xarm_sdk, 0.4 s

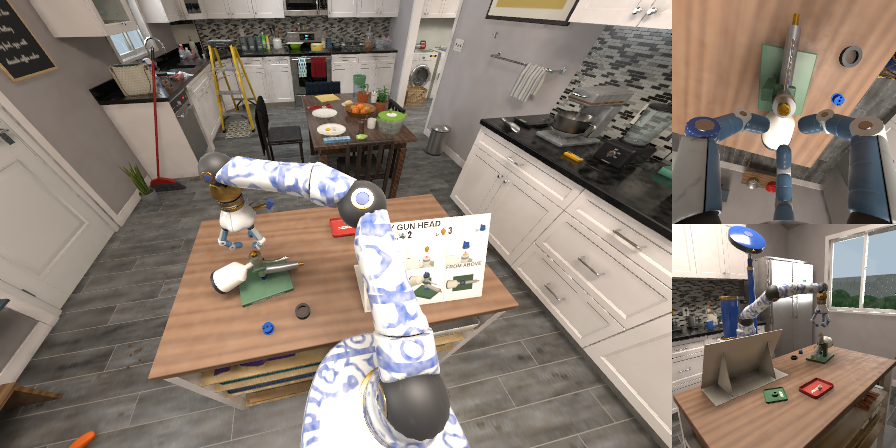R 491 318 230, 0 0 -100, -99 16 0, 35, tips 0 -26 133, 22 13 133, -22 12 133. Base. Head -10 45. Camera 20 137 745, 70 -12 -71, -17 -98 0
arm.set_servo_cartesian([491.1, 318.0, 230.4, -179.7, -0.1, -99.0])
arm.set_gripper_position(208)
arm.move_thumb(0.0, -25.8, 133.2)
arm.move_index(22.1, 12.6, 132.8)
arm.move_middle(-21.7, 12.4, 133.2)
base.move(0.0, 0.0, 0.0)
head.move(-10.0, 45.1)

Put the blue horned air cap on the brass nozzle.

arm.set_gripper_position(837)
arm.move_thumb(0.0, -78.9, 147.9)
arm.move_index(70.4, 40.8, 147.2)
arm.move_middle(-69.5, 40.1, 147.3)
base.move(0.0, 0.2, 0.0)
